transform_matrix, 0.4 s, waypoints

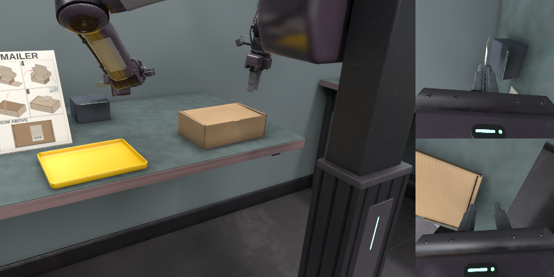R 482 -157 148, 9 5 -99, 47 -88 0, 32. L 659 310 167, 95 5 -31, -31 1 -95, 0. Base. Camera -513 631 447, 79 -48 -37, -50 -86 4
right matrix: 0.880 0.467 0.090 0.482 0.464 -0.884 0.049 -0.157 0.102 -0.002 -0.995 0.148; gripper: 0.032
left matrix: 0.047 -0.313 0.949 0.659 -0.999 0.009 0.053 0.310 -0.026 -0.950 -0.312 0.167; gripper: 0.000
base: 0.000 0.000 0.000

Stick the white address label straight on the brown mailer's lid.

right matrix: 0.880 0.467 0.091 0.482 0.464 -0.884 0.049 -0.158 0.103 -0.001 -0.995 0.148
left matrix: -0.145 -0.300 0.943 0.566 -0.989 0.069 -0.131 0.178 -0.026 -0.951 -0.307 0.169
